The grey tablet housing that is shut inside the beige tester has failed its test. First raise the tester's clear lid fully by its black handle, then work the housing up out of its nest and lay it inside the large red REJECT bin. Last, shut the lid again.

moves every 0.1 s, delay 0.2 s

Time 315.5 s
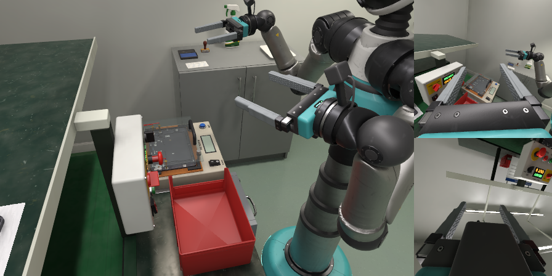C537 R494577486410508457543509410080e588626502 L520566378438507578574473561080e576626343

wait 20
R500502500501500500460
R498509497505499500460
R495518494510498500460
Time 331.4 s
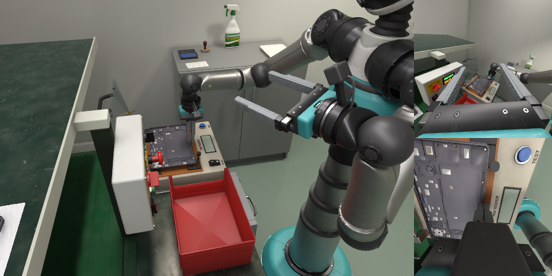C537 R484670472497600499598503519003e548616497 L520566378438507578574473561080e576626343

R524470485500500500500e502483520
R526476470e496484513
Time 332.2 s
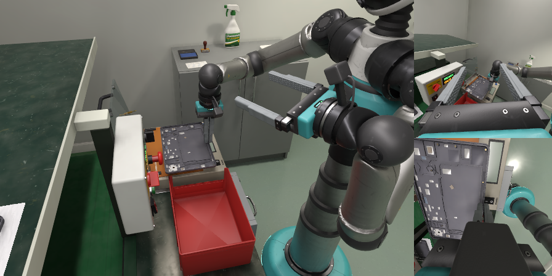C537 R501653446498600500598502520003e542606501 L520566378438507578574473561080e576626343

R516499449500500498500e477494466
R516500449500500498500e481497462
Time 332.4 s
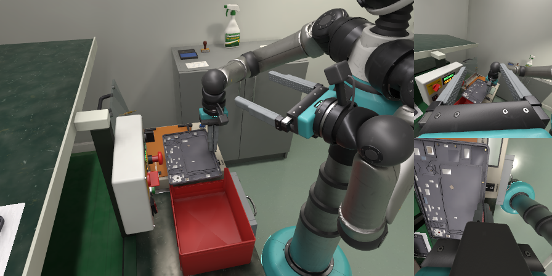C537 R504653434499600500598501520003e536605495 L520566378438507578574473561080e576625343

R516500449500500498500e484497460
R516499449500500498500e486496458
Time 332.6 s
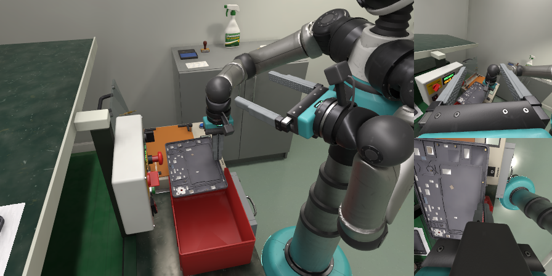C537 R507653423501600500598499520003e531603488 L520566378438507578574473561080e576626343

R514499452500500498500e491499457
R512500459e494498464
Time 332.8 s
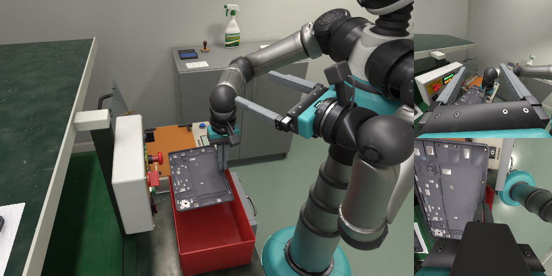C537 R511653412502600501598498520003e527603479 L520566378438507578574473561080e576625343

R509500469499500499500e494492474
R506499480e496493484
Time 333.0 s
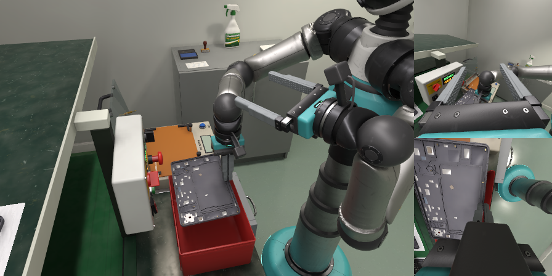C537 R514653401504600501598496520003e525602469 L520566378438507578574473561080e576626343

R503499490500500499500
R501500496
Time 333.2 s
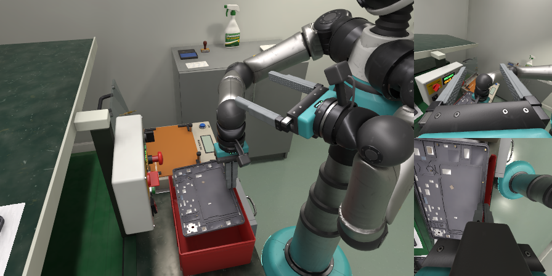C537 R516653395505600501598495520003e524601462 L520566378438507578574473561080e576626343

hold
hold
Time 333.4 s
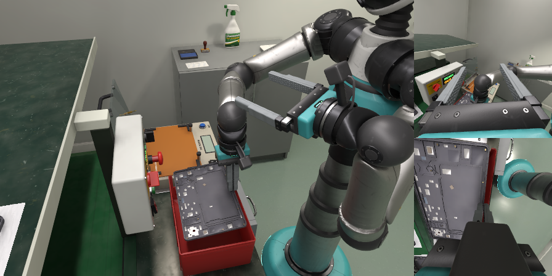C537 R516653394506600501598494520003e523600460 L520566378438507578574473561080e576625343

hold
R499504498500500497500
R498510496501500494500
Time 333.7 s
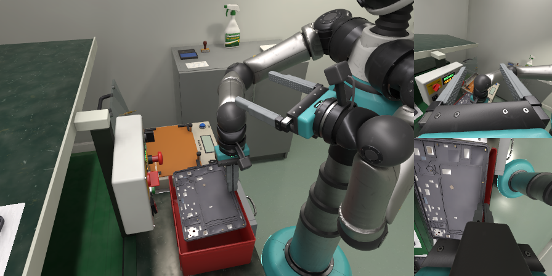C537 R516653394505600501598494520003e523600459 L520566378438507578574473561080e576625343

R496513496501500495500
R494514497
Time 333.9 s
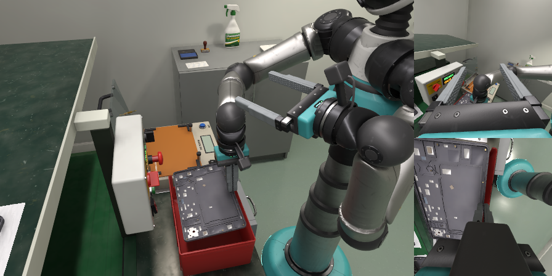C537 R516654393507600501598493520003e523600459 L520566378438507578574473561080e576625343

R495515497
R498516497
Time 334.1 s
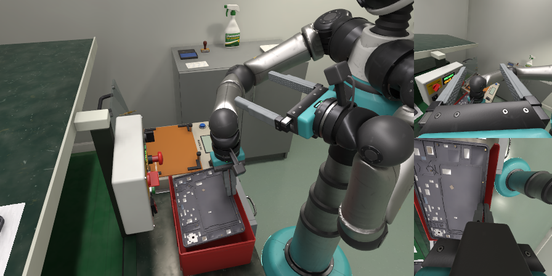C537 R515657392512599502597488520003e524601457 L520566378438507578574473561080e576626343

R500516496499500502500
R501517496499500503500
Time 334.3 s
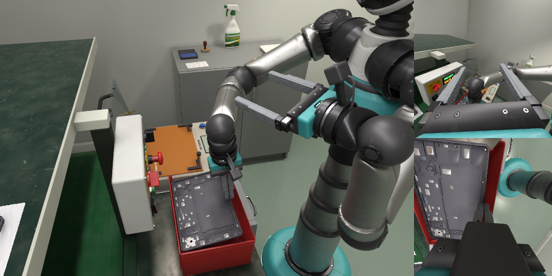C537 R514660392512599502597488520003e524601456 L520566378438507578574473561080e576626343

R501522497499500503500
R500527499500500503500
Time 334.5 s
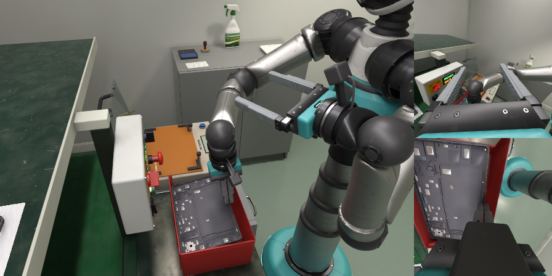C537 R514664391511599502597489520003e525603455 L520566378438507578574473561080e576626343

R500531500500500503500
R499532500499500503500
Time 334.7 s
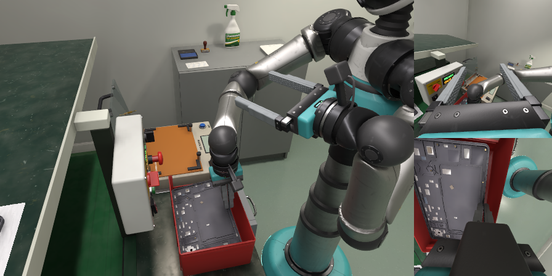C537 R514668390509600501598491520003e526605455 L520566378438507578574473561080e576625343

R499527501499500502500
R499521501
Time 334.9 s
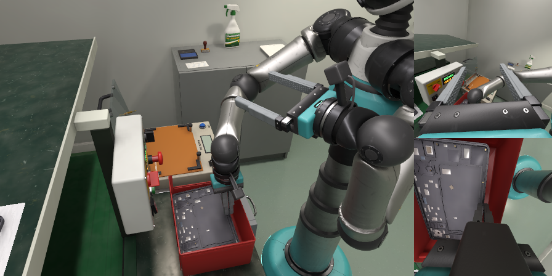C537 R514675390507600501598493520003e528607454 L521566378438507578574473561080e576625343

R499515501500500501500
R499511500
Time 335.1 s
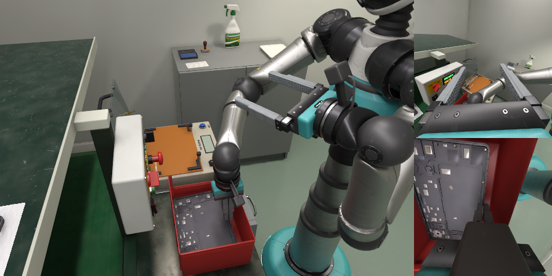C537 R514682390506600501598494521003e529609454 L521566378438507578574473561080e576625343

hold
R500502500
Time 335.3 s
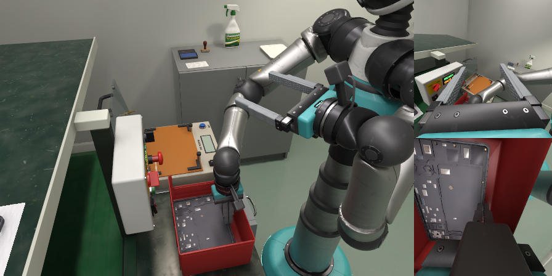C537 R514685391505600501598495521003e530610453 L521566378438507578574473561080e576625343

R500500500
hold
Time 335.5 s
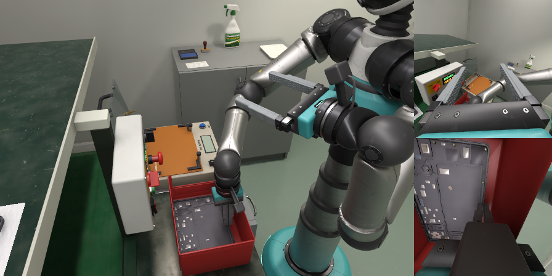C537 R514687391504600501598496521003e531611453 L521566378438507578574473561080e576625343

R500500500499500499510
R500500500499500499509
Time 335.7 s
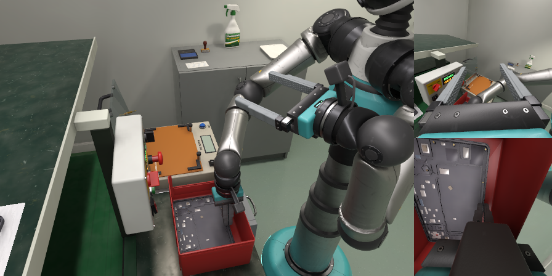C537 R514687391504600501598496521003e531611453 L520566378438507578574473561080e576625343

hold
hold
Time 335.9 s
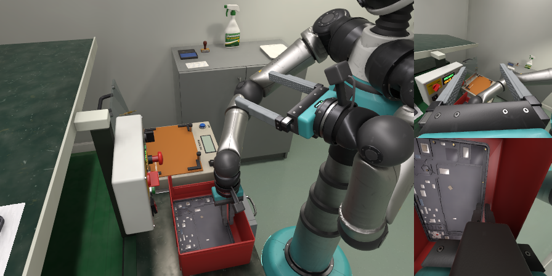C537 R514687391505600500598495521011e531611453 L521566378438507578574473561080e576625343

R499499500
R497493500
R496485499
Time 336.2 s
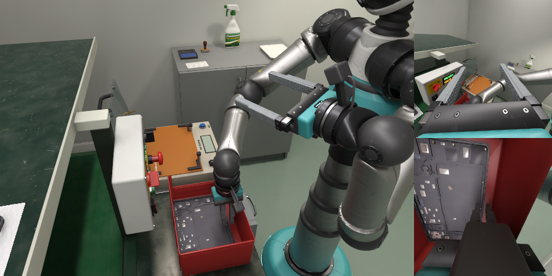C537 R514687391505600500598495521012e531611453 L520566378438507578574473561080e576626343

R497475499
R497467500
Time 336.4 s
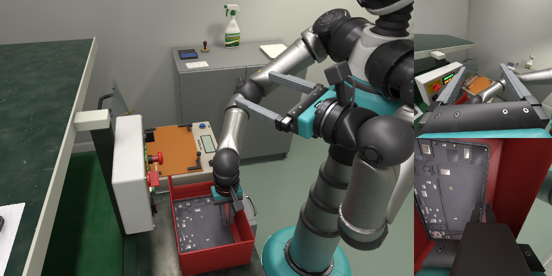C537 R514685391505600500598495521012e530610454 L520566378438507578574473561080e576626343

R497458500
R497452500
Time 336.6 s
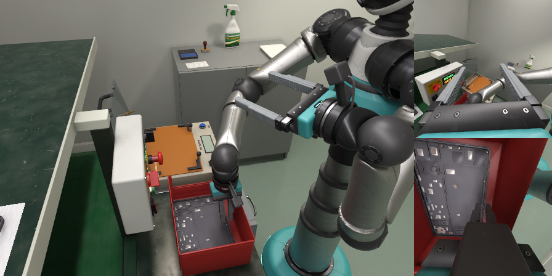C537 R513680390505600500598495521012e529608454 L520566378438507578574473561080e576626343

R493451505500500501500e489483507
R487453513500500503512e490483513
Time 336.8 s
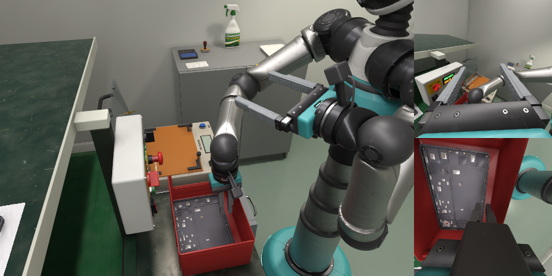C537 R512671390505600500598495521012e526605456 L520566378438507578574473561080e576626343

R483458521499500506500
R478463527498500508500
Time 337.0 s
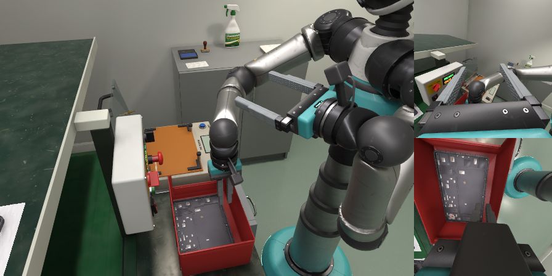C537 R511660391504600500598496520012e524601457 L520566378438507578574473561080e576626343

R476467532497500510500
R474470534497500512500
